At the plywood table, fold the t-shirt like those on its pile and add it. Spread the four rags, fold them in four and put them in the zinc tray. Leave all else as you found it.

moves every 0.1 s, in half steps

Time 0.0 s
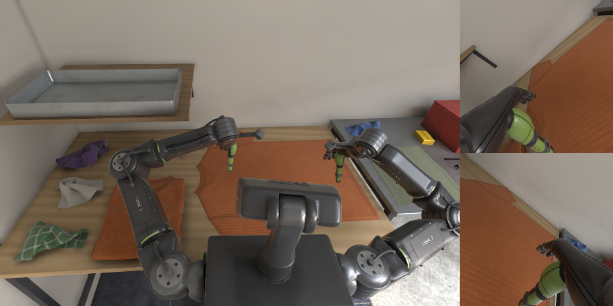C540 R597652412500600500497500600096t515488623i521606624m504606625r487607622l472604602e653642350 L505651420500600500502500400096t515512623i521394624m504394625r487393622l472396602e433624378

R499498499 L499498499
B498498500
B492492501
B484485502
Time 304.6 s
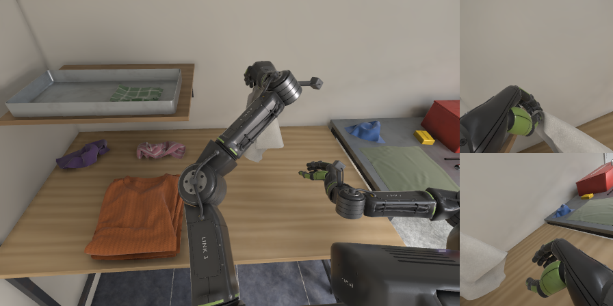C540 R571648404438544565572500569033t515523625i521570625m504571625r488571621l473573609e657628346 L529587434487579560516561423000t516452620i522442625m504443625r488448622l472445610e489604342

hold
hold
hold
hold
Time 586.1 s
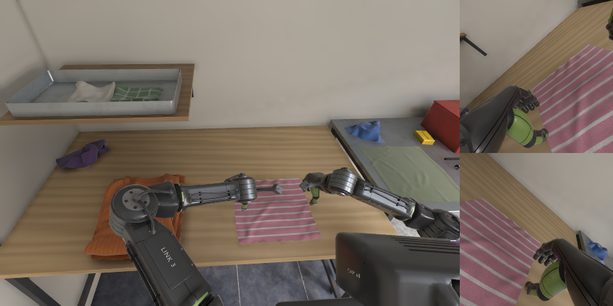C540 R578679401499600504490496599048t515516624i521578625m504578625r487579621l472581609e651650347 L517679393500600504505504400048t515485624i521422625m504422625r487422621l472420610e454610330

R492548512496504499500e486514504 L499550513
R496540504 L498540506
R499530499500500500500 L499532499500500500500
R500526497 L501526499
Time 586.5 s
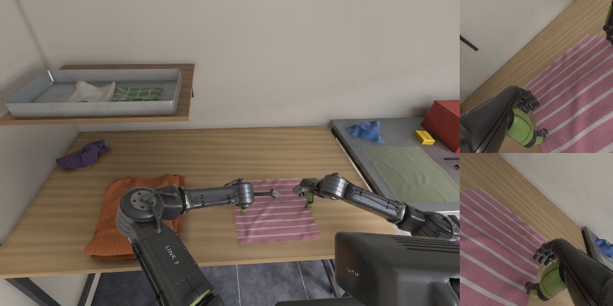C540 R577688403500600502492498600048t515516624i521578625m504578625r487579621l472581609e649654347 L517689395500600502505502400048t515485624i521422625m504422625r487422621l472420610e455616333

R501520499 L501520499e503508505
R501514499 L501512499e504502504
hold
L500504497
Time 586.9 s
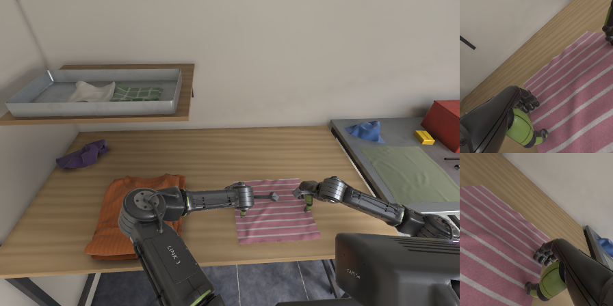C540 R577691403500600502492498600047t515516624i521578625m504578625r487579621l472581609e649655346 L517692395500600502505502400048t515484624i521422625m504422625r487422621l472420610e455616333

hold
hold
Rt500501500r500496500l500496500 Lt501499500r500504500l500504500
R501504499t501507500i500497500m500498500r500494500l500494500 L499506499t501493500i500503500m500502500r500506500l500506500
R501506499t501516497i500492499m500496499 Lt502483497i500508499m500505499
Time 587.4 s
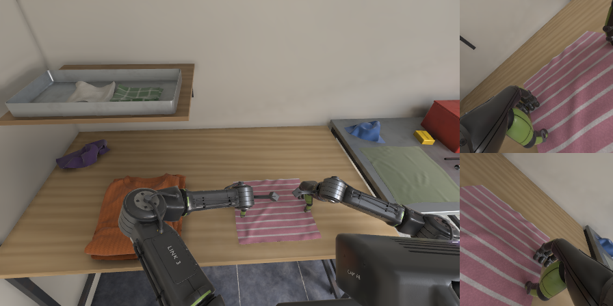C540 R577691403500600502492498600044t515518624i521576625m504577625r487574621l472576609e649655346 L517692395500600502505502400045t515483624i521424625m504423625r487426621l472424610e455616333

Rt502526494i500487498m500493499 Lt502472494i500514498m500507498
R500506500t503528492i499485497m500491498r500497500l500497500 Lt503471492i500515497m500509498r500503500l500503500
Rt502519494i499488498m500491499r500495500l500495500 L500504497i500512497m500508499r500505500l500505500
Rt501508498i500492499m500493500r500493500l500494500 Lt500493499i500507499m500507500r500507500l500507500
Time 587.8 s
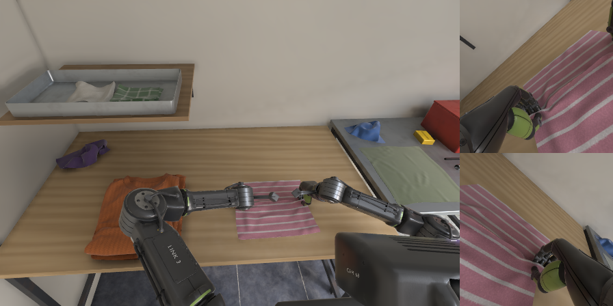C540 R577692403500600502492498600003t517546617i520562623m504567623r487569621l472571609e649656346 L517692396500600502505502400002t518454617i521439622m504433623r487431621l472429610e455617334

Rt499499502i500496500r500493500l500494500 Lt499502502i500503500r500507500l500507500
R501502496500500500500t499496503i500498500m500497501r500494500l500494500 L500502494500500500500t499505503i500502501r500506500l500506500
Rt499495503r500495500l500495500 Lt499506503i500501501m500502501r500505500l500505500
R501502496500500500500t499495503l500496500 L500502497501500501500t499506502i500500501
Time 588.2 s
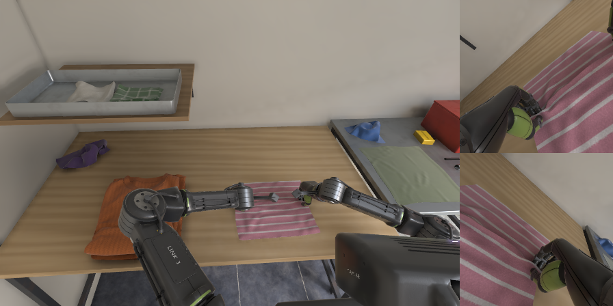C540 R577691403500600503492497600005t517542621i520560623m504564624r487562621l472564609e649656346 L517692396500600503505503400005t516459621i521441624m504437624r487439621l472437610e455617333

Rt499498501m500498500r500497500l500497500 Lt499502501m500502501r500503500l501503500
R500502497500500500500i500499500 L500502494500500500500i500501500
Rt500503499i500498500m500498500 Lt500497499i500501500m500502500
R500502497503500500500t501510497i500494499m500497500r500499500l500499500 L500504497500500500500t501491497i500505498m500504499r500501500l500501500
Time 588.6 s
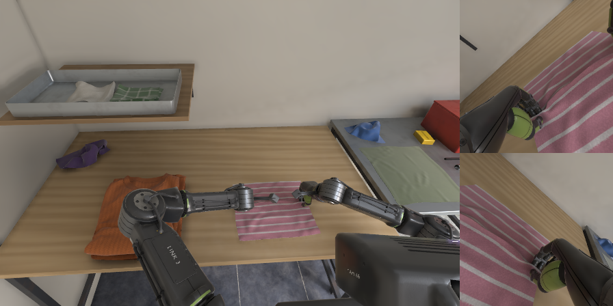C540 R577692403500600503492497600004t516541621i520559623m504562624r487559621l472562609e649656346 L517692395500600504505504400004t516459621i521442624m504439624r487441621l473439610e455617333

Rt501513495i500492498m500496499 L500504497t501488496i499507498m500504499r500502500l500501500
R501502496t502517493i500490497m500494499r500498500l500498500 L498502496500500500500t502485494i499509497m500505499l500501500
R501502496500500500500t502517492i500489496m500494499r500498500l500498500 Lt502484493i499510497m500505499l500502500
Rt502517492i499488496r500498500l500498500 L500502497501500501500t503482492i500512496m500505499r500502500
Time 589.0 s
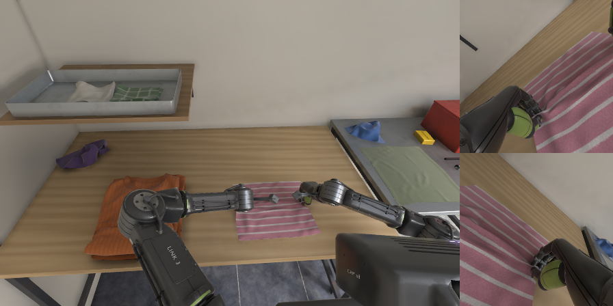C540 R577692403500600505492495600000t517545621i521558624m504556623r487557621l472559609e650656346 L517692395500600505504505400000t516457621i520443624m504442623r487443621l473441610e455617333

R500502497500500500500t502517492i499487496m501496499r500497500l500497500 Lt503481491m500505498l500502500
Rt502516492 L500504497500500500500i500513495m501506498r500502500l500502500
Rt502515493r500498500 Lt502483492i499512496r500502500l500502500
Rt501513494i500489496m500497499r500498500l500498500 Lt502485493i499511496m500505499
Rt502516493i500487496 Lt502482492i499513496m500505498
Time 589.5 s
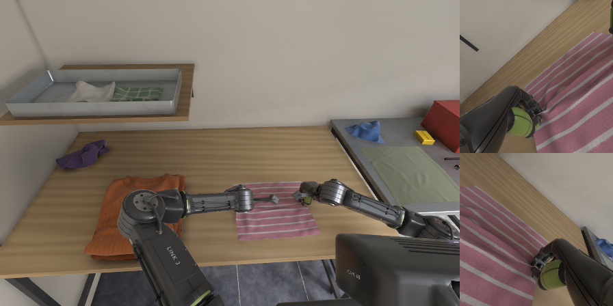C540 R577691403500600505492495600000t517545621i521558624m504556623r487554622l472556609e650656346 L517692396500600506504506400000t516457621i521443624m504443624r487446621l473443610e455617333

Rt502519491i499485495m500495499 Lt502480491i499514495m500506498r500501500l500501500
Rt502520490m500495498 Lt502479490
Rt502521490i499484494m500494498r500499500l501499500 Lt502478489i499515494m500507497r500501500l500502500
Rt502522489 Lr500501500
Rr500499500l500499500
Ri497483493m500494497r500499500l500499500
Rr500499500l500499500
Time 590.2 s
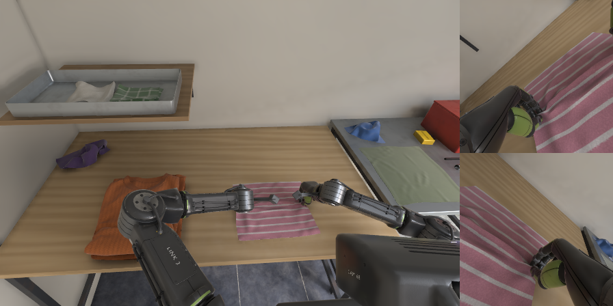C540 R577691403499600505492495600000t516546621i522557625m504554624r487552622l472554609e650656346 L517692396500600506504506400000t516457622i521443625m504444624r487447621l473446610e455617333

hold
Rm501495498
hold
L500504497
R503498500 L500498497
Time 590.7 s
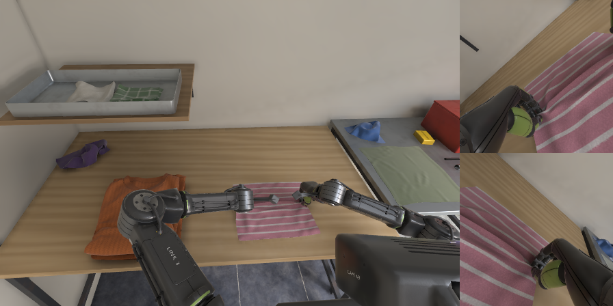C540 R577691403499600505492495600000t515546621i519558625m504554624r487552622l473553609e650656346 L517692396500600506504506400000t516456622i521443625m504444624r487447621l473446610e455617333

R501490501 L499490499
R502478504 L499478501r500501500
R500466503 L500466503i499516494
R500462503 L500460503
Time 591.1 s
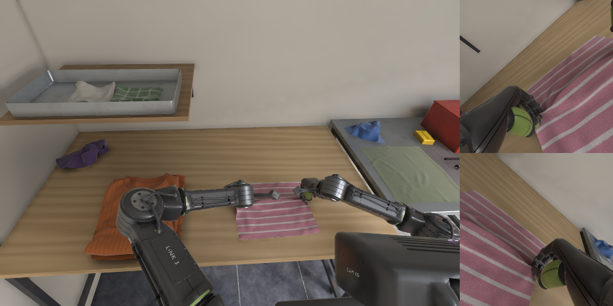C540 R577687404500600505492495600000t515546621i519558625m504554624r487552622l473553609e649654346 L517687396500600505504505400000t516456622i522443625m504444624r487448621l473446610e454616332

R500462503 L500462503t502478489
R500470503 L500470503t502477489m501507498l500501500e503480497
R500478503 L500478503
R500486503 L501486501i497516493m501507497
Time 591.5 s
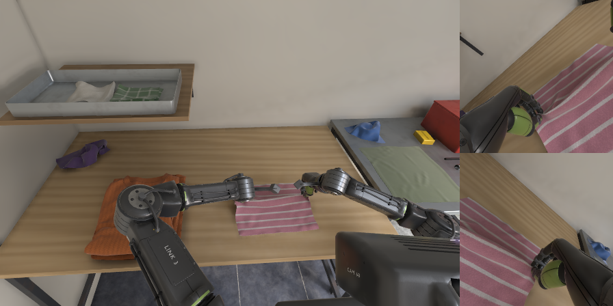C540 R577681405500600505492495600000t515546621i519558625m504554624r487552622l473553609e649651348 L517682397500600505504505400000t516455622i523443625m504444625r487448621l473446610e455612332

R500494500 Lt503478489m501508497r500501500
Li497517493l500501500
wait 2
R500490500 L500490503
R500480506 L499480507
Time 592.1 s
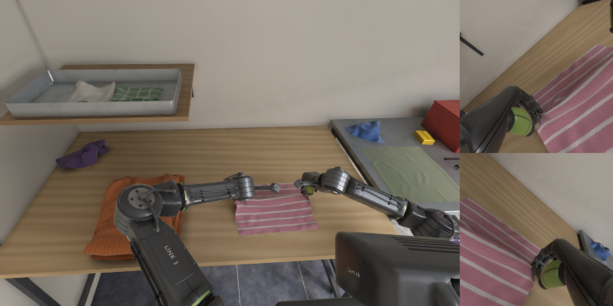C540 R577680405500600505492495600000t515546621i519558625m504554624r487552622l473553609e648651348 L517681398500600505504505400000t515455622i522443625m505445625r487449621l473447610e455611331

R501468511503498500500 L499468513503502500500
R501460514 L500460518
R499454516503498500500 L499456523503502500500
R498454517503498500500 L499456523503502500500
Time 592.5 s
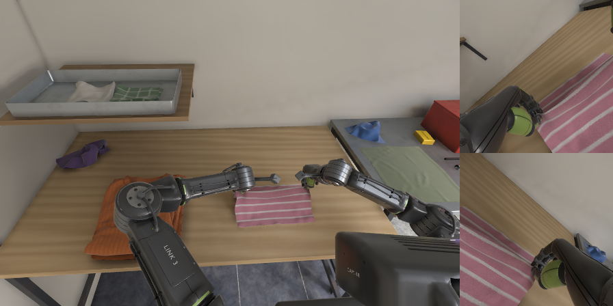C540 R577673408500600506491494599000t515546621i519558625m504554624r487552622l473553609e647647350 L517673402500600506503506400000t515455622i522443625m505445625r487449621l473447610e455609331

R500456518503498500500e496474507 L498456520503502500500
R500458521504498501500 L500456521503502500500t504477488
R500458521504496501500 L500456524504504501500e510482501
R499458523504496501500 L499458526504504501500e510484501
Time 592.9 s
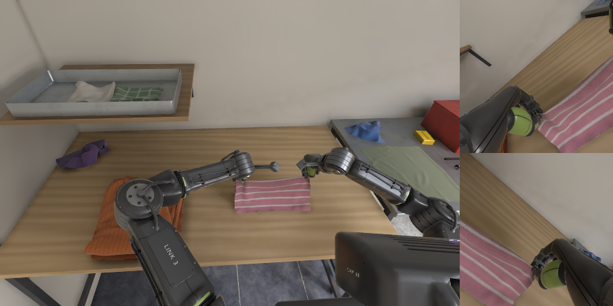C540 R577664413499600509489491599000t515546621i519558625m504554624r487552622l473553609e646642351 L517664407500600508501508400000t515455622i522443625m505445625r487449621l473447610e457606331

R500458524504496501500 L496460526506504500500e507490501
R499458526504496501500 L497460524e509492502
R499460526504496501500 L497460527506504500500e510492504
R499464526506496500500 L497462527506504500500
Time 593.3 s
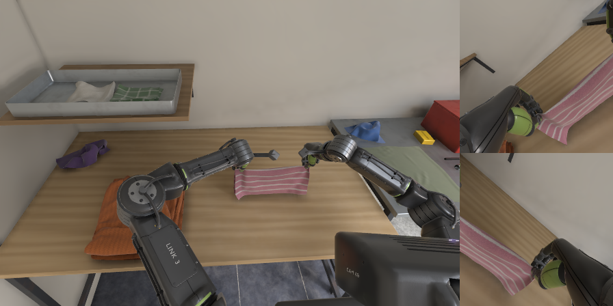C540 R576655419498599511486489598000t515546621i519558625m504554624r487552622l473553609e643638353 L516656413500599512498512401000t515455622i522443625m505445625r487449621l473447610e458603331

R499470523506496500500 L499468523506504500500
R500476518 L499476516r500501500
R500486508501498501500 L499488507501502501500
hold
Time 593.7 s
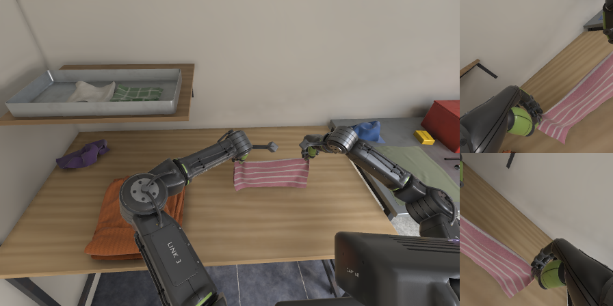C540 R576651423498599513484486598000t515546621i519558625m504554624r487552622l473553609e641636354 L516652417501599514496514401000t515455622i522443625m505445625r487450621l473447610e459603331

hold
R501498499
hold
hold
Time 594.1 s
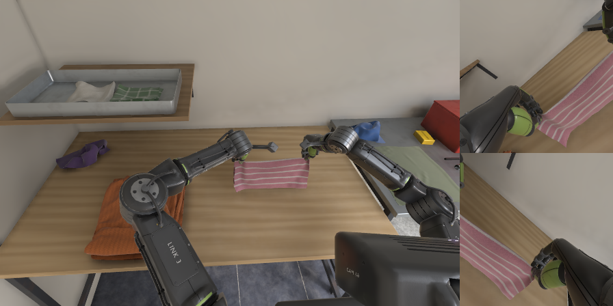C540 R576651423498599514483486598000t515546621i519558625m504554624r487552622l473553609e641636354 L516652417500599514496514401000t515455622i522443625m505445625r487450621l473447610e459603331

hold
hold
hold
hold
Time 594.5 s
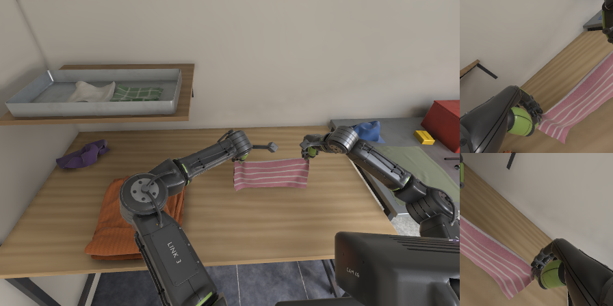C540 R576651423498599514483486598000t515546621i519558625m504554624r487552622l473553609e641636354 L516652417500599514496514401000t515455622i522443625m505445625r487450621l473447610e459603331

hold
hold
hold
hold
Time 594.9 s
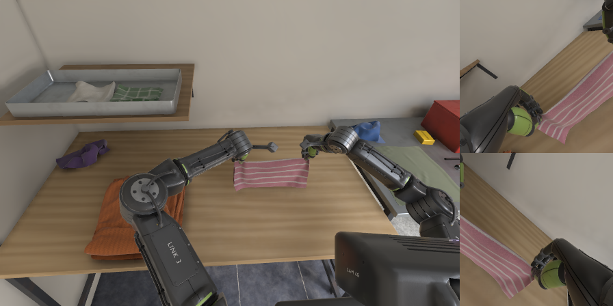C540 R576651423498599514483486598000t515546621i519558625m504554624r487552622l473553609e641636354 L516652417500599514496514401000t515455622i522443625m505445625r487450621l473447610e459603331

hold
hold
hold
hold
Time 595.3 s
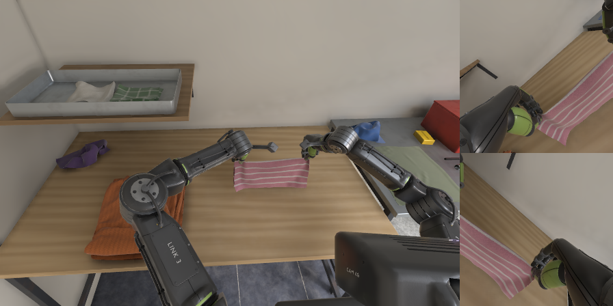C540 R576651423498599514483486598000t515546621i519558625m504554624r487552622l473553609e641636354 L516652417500599514496514401000t515455622i522443625m505445625r487450621l473447610e459603331

hold
hold
hold
hold
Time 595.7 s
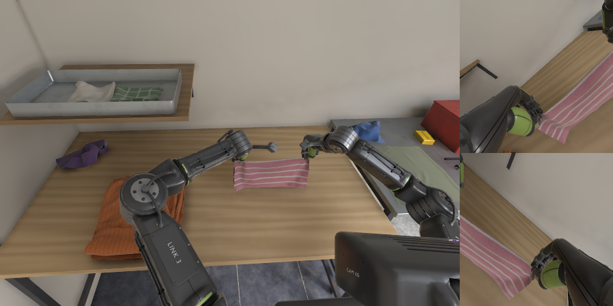C540 R576651423498599514483486598000t515546621i519558625m504554624r487552622l473553609e641636354 L516652417500599514496514401000t515455622i522443625m505445625r487450621l473447610e459603331

hold
hold
R501508496 L501506496
R500518492503498500500 L501516493503502500500
R502528483507498501500 L501528484506504500500
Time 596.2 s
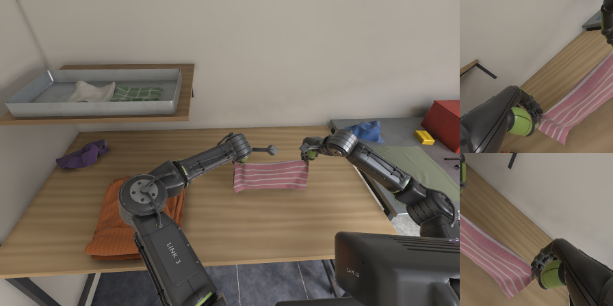C540 R576653422497599515483485597000t515546621i519558625m504554624r487552622l473553609e642637353 L516654417501599515495515401000t515455622i522443625m505445625r487450621l473447610e459603331

R504534474509498502500 L501534474508504500500
R505532459509496502500 L503534457510502498500
R504526447507496501500 L505528446508502500500e472508480
R504524442507498501500 L505526440508502500500e473508479
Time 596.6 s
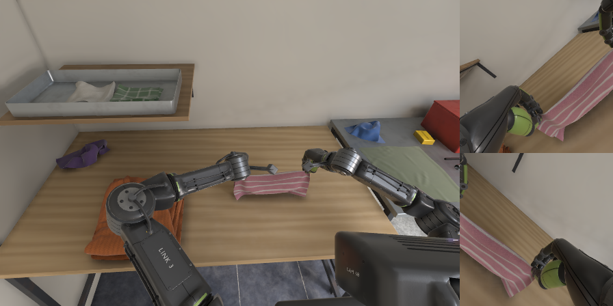C540 R576660414496598521481478596000t515546621i519558625m504554624r487552622l473553609e649643349 L516661408501598522493522403000t515455622i522443625m505445625r487450621l473447610e453606328

R504526442509498502500 L505526443508502500500e473514482
R504534445509496502500 L504534445508502500500e474524485
R504536447509496502500 L504534447510504498500e476524484
R504538447509496502500 L504540447510504498500e479528487
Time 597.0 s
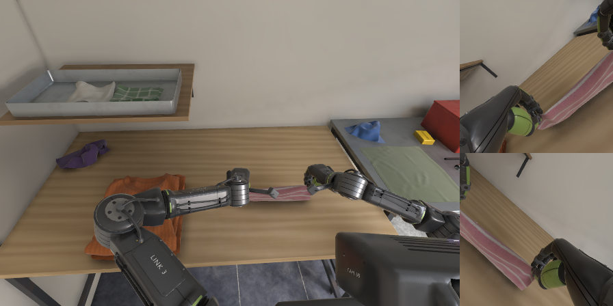C540 R577668402494596528479471594000t515546621i519558625m504554624r487552622l473553609e656649344 L517669397503596529491529405000t515455622i521443625m505445625r487450621l473447610e447611324

R503538449511496502500 L503540449510504501500e480534490
R503538452511496502500 L503540452510504501500e481538491
R504540453510496504500 L503540454510504498500e484538491
R504538456510496504500 L503540457510504498500
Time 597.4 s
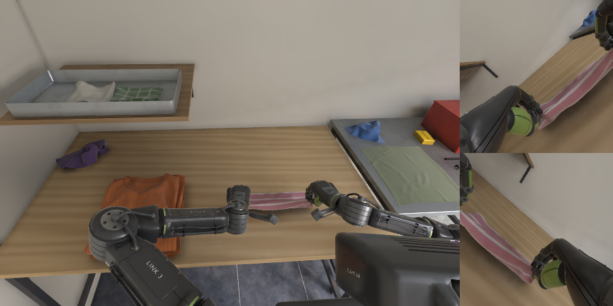C540 R578677393491593536477463590000t515546621i519558625m504554624r487552622l473553609e662655338 L518677387505593536489537408000t515455622i521443625m505445625r487450621l473447610e443618322

R503538457511496502500 L503540457511504499500
R502536459511496502500e520522472 L502538459511504499500
R503536460510496504500 L502536459513504498500
R503530463510496504500 L503532463511504499500
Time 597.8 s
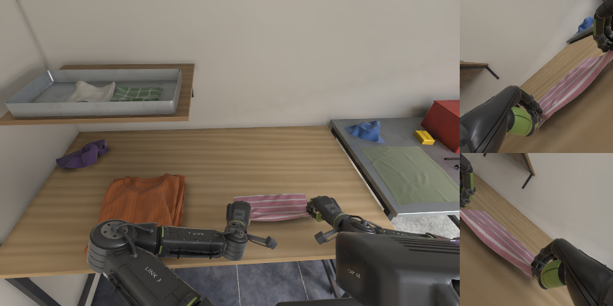C540 R578685385488589543476455586000t515546621i519558625m504554624r487552622l473553609e666661331 L518686379507589544487545412000t515455622i521443625m505445625r487450621l473447610e440627320

R504526466510498504500 L502528467510504498500
R503520473509498502500 L501520474507502498500
R500514482 L500514479506500500500
R501506490503500500500 Le503506503
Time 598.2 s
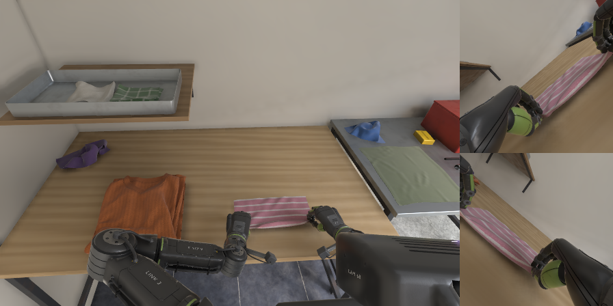C540 R579689380486587547475451583000t515546621i519558625m504554624r487552622l473553609e668665326 L518690374508587549486550414000t515456622i521443625m505445625r487450621l473447610e439634318

L501500496
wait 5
L501500499
hold
hold
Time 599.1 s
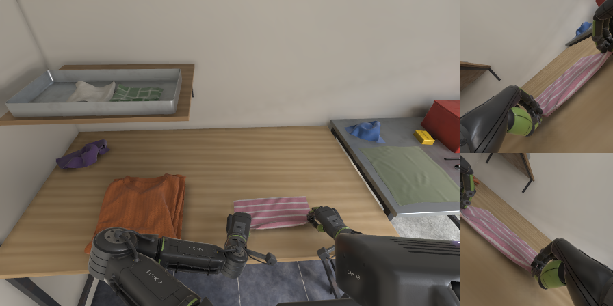C540 R579689380486587548475450583000t515546621i519558625m504554624r487552622l473553609e668666326 L519690374508587549486550414000t515456622i521443625m505445625r487450621l473447610e440633319

L500498500
hold
R500498497t503515494i501486495m501496499 Lt503479490i498516494m500507497r500499500
Rt502509496i501489496m501498499 L501498496t502490496i499510496m499504498r500497500l500498500
R500496494t501508497i501490497 L501496496t500504501i500501499m499498500r500492500l500496499
R501496493t500501500i500494498m500501500r500503500l500503500 L500496494t500509502i501499500m500496500r500492500l500495500
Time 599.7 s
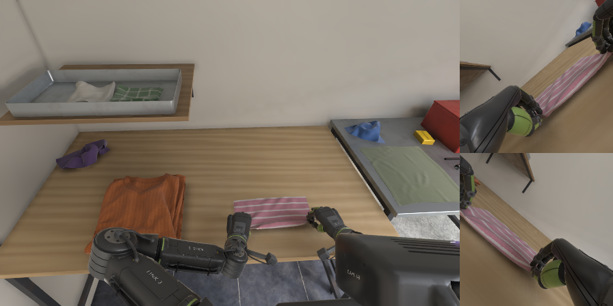C540 R579689379486587548475450583000t516545622i521558626m504554624r487552622l473554609e668666326 L519690374508587549486550414000t515458623i521443625m504444625r487445621l473445609e440633319

R501496493497500500500t499490502i500502500m500506501r500508500l499508500 L500494494t500513502i500495500m500493500r500492500l500491500
R501494493t499487502i500504500m500507501r500510500l500509500 L501494493499500499500r500495500l500493500
R501492493499500499500t499484502i500508500m500509501r500508500l500507500 L501492493497500500500t500507500i500494500m500494500r500494500l500493500
R502492494499500499500t500491501i500505500m500505500r500506500l500506500 L501492493t500503500m500497500l500495500
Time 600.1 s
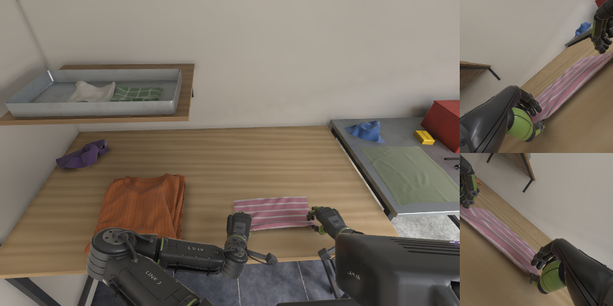C540 R579688378487588546475452584018t515530624i521563625m504563625r487562621l472563609e668665326 L519689372508587548486548414018t515470624i521437625m504436625r487437621l473436609e439633318

R501492496496500499500t500494500i500505500m500505500r500506500l500507500 L500492494497502500500t500504500i500495500m500496500r500495500l500494500
R501492496496500499500r500505500 L500492494494502500500
R500490494496498499500t500495500i500505500m500505500r500506500l500506500 L500490494493502502500t500505500i500495500m500495500r500495500l500494500
R502488494493496499500 L500488494493502502500
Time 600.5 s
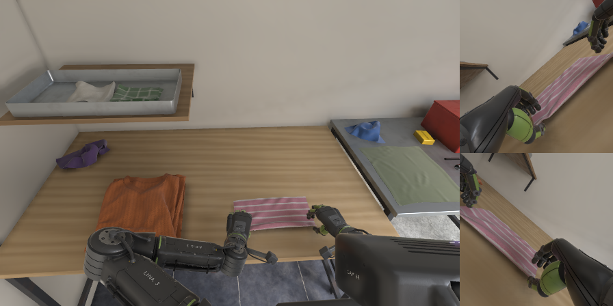C540 R579686377487589543474455585028t515525624i521568625m504568625r487569621l472571609e668664327 L519687371508589544484545412028t515474624i521431625m504432625r487431621l473429609e439631317

R504486496491496498500t500494500i500506500m500506500r500505500l500505500 L498486496493502502500t500506500i500495500m500494500r500494500l500495500
R504486498490496496500t500496500m500504500e506474508 L497484497490504502500r500496500
R504484498490494496500t500495500i500505500m500505500r500505500l500505500e507470507 L496484499490506502500t500506500i500495500m500495500r500495500l500495500
R506480500490494496500 L494482500490506502500
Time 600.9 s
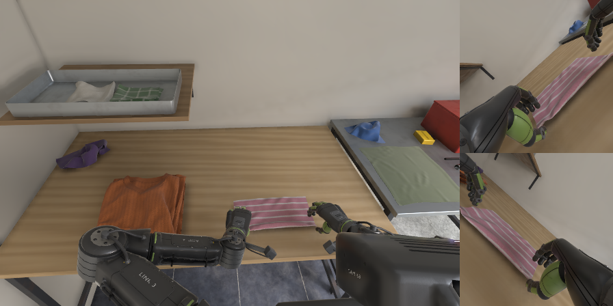C540 R580684376488593536470462587040t515520624i521574625m504574625r487575621l472576609e670659328 L518684371508592538481538410040t515481624i521426625m504426625r487425621l473423609e437627315

R506478505490494496500t500495500i500505500m500505500r500505500l500506500 L494478500489508501500t500505500i500495500m500495500r500495500l500495500
R508472509490492496500l500504500 L493472505487508502500
R508470512488490495500t500494500i500505500m500505500r500505500l500505500 L491468508489508503500t501505500i500495500m500495500r500495500l500495500e495460482
R508466515488490495500m500504500r500504500 L491466510489510503500i500496500r500496500
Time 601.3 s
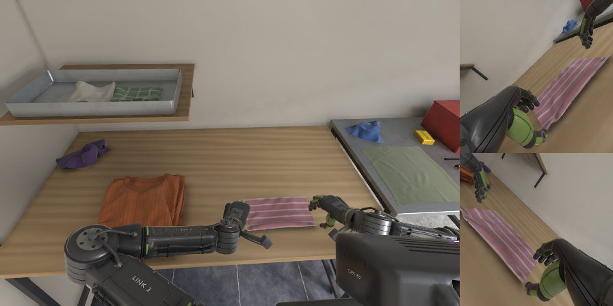C540 R581678379489596527463471588051t514514624i521580625m504580625r487580621l472583609e671653330 L516679372508595529474530408050t515486624i521421625m504420625r487420621l473418609e436620311

R508466518488488495500t500494500i500505500m500505500r500506500l500505500 L491466513486514504500t500506500i500494500m500495500r500495500l500495500
R508466518487484494500m500504500 L491464516486518504500r500496500
R503472511490476494500t501497500i500504500m500503500r500503500l501503500 L496468523489522503500t500504500i500497500m500496500r500496500l500497500
R496482502493470493500m500502500 L505480531490528505500r500498500e507484507
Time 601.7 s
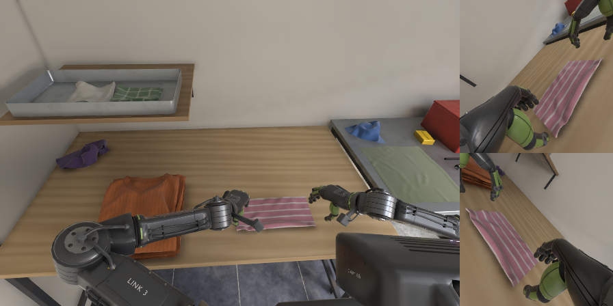C540 R582672381490598517449480584060t515509624i521584626m504584625r487585621l473587609e672646331 L515673376508598518460520411061t515491624i521416625m504415625r487415621l473413609e436612308

R487490497494468495500t500498500m500502500r500501500l500501500 L515488535493532505500i500499500l500499500
R481494494494466498500 L520492534496534504500t500501500i500499500r500499500l500499500
R477496493496466499500i500501500r500501500l500501500 L525494535497534503500i500499500m500499500
R475496492497466497500 L528494535497534503500e525500538
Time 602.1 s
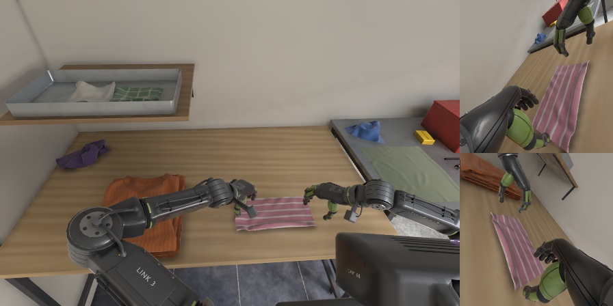C540 R578671380489599511429484569063t515508624i521586626m504586625r487586621l472589609e671644332 L520672384509599512438515423063t515492624i521415625m504414625r487414621l473411609e440608314

R474496493497466497500 L528494535497534503500e524512540
R471498493497466497500 L529496534497534503500
R468498493497466497500l500501500 L532498534497534503500
R467498495498468496500 L534498531497534503500
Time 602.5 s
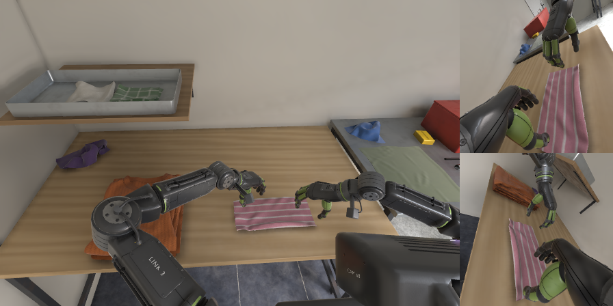C540 R571671379489599506414488549063t515508624i521586626m504586625r487586621l473589609e667644337 L526671391509599507421512440063t515492624i521415625m504414625r487414621l473411609e446612323

R466500496498468496500l500499500 L536500529499534504500
R463502494497468495500 L536502526499534504500
R459506495497470495500l500501500 L538506526498534506500
R454508494498470496500l500501499e456500531 L541508526498534506500
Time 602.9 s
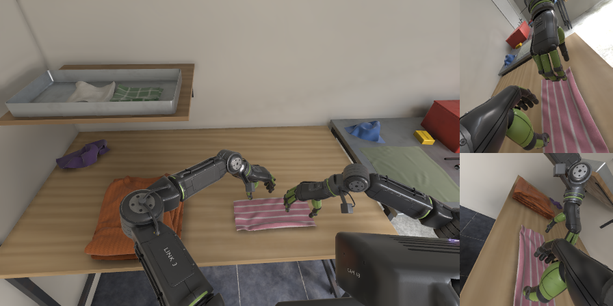C540 R563672378493600502404492528063t515508624i521586626m504586625r487586621l473586610e659644343 L535672397507600503408508462063t515492624i521415625m504414625r487414621l473411609e455618333

R457510497498474496500 L538510520499530504500
R464506498500480497500l499502499 L532508512500522503500
R477504496500488497500l499501500 L520504504500514503500
L510500501
